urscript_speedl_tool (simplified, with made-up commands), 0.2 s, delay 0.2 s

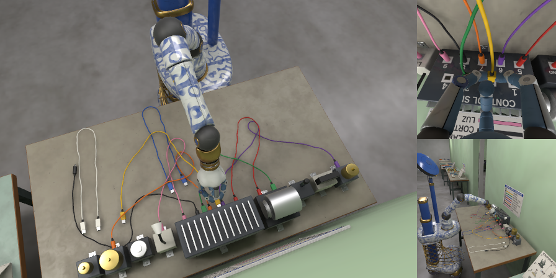R 42 987 208, 11 84 -53, 98 -19 -11, 15, tips 0 -4 144, 12 19 141, 18 -10 95. Base. Camera 1086, 2 92 40, 100 -2 0

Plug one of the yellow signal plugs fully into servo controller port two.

speedl(in_tool([-0.016, 0.012, 0.013, 0.00, 0.00, 0.00]), a=5)
rq_move(255)
set_thumb([0.000, 0.000, 0.000])
set_index([0.000, 0.000, 0.000])
set_middle([0.000, 0.000, 0.000])
set_base([0.000, 0.000, 0.00])
